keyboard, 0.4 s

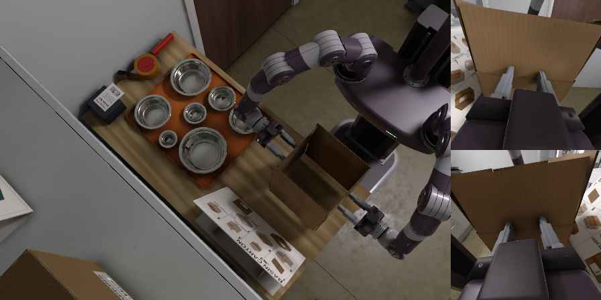R 123 1569 485, 71 11 -70, -69 -10 -72, 55. L 316 1572 298, -71 6 70, 70 11 70, 50. Base. Camera 2649, -6 95 30, 100 7 0

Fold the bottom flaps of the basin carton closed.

R> a1 f14 s2 i2 l2 x1 L> a2 f14 s2 i2 l1 x1
